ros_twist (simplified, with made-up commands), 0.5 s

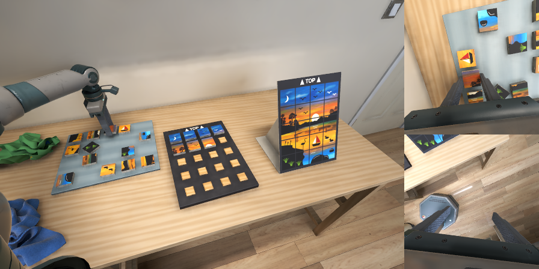R 386 -461 274, 0 0 -100, 0 -100 0, 128. L 611 611 38, 0 0 -100, -86 -51 0, 49. Base. Head 17 44. Camera 132 25 612, 69 21 -70, 29 -96 0

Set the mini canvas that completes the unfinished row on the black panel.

right_twist: {linear: {x: 0.000, y: 0.000, z: 0.000}, angular: {x: 0.00, y: 0.00, z: 0.00}}
right_gripper: {position: 0.128}
left_twist: {linear: {x: 0.031, y: -0.163, z: 0.051}, angular: {x: 0.00, y: -0.01, z: 0.53}}
left_gripper: {position: 0.043}
cmd_vel: {linear: {x: 0.000, y: 0.000}, angular: {z: 0.000}}
head: {pan: 0.00, tilt: 0.00}
